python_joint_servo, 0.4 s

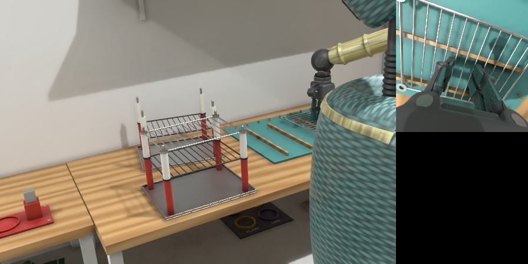R joints 148 62 20 106 -70 -69 -54, 662 -511 41, 0 0 -100, 98 -18 0, 42. Torso joints 531. Base. Camera -431 775 651, 78 -51 -36, -57 -82 -8
arm.servo_j([2.583, 1.074, 0.343, 1.852, -1.222, -1.212, -0.951])
arm.gripper.move(0.042)
torso.move(0.531)
base.move(0.000, 0.000, 0.000)

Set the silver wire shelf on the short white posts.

arm.servo_j([2.614, 0.997, 0.392, 1.844, -1.132, -1.255, -0.802])
arm.gripper.move(0.032)
